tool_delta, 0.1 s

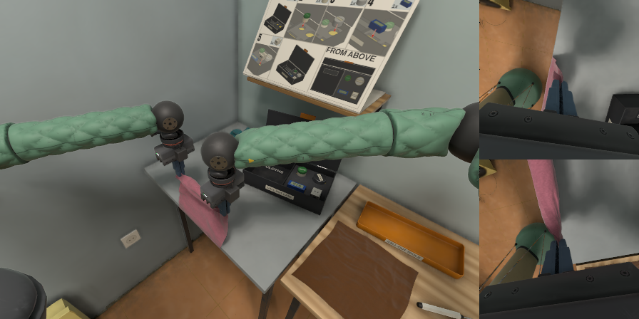R -41 514 399, 0 100 -1, 71 0 71, 3. L -200 514 559, 0 100 0, 71 0 70, 2. Base. Head 20 39. Camera 676, 0 64 77, 100 0 0

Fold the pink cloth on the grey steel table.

R500547511500500500503 L500548511499500500501 E500499
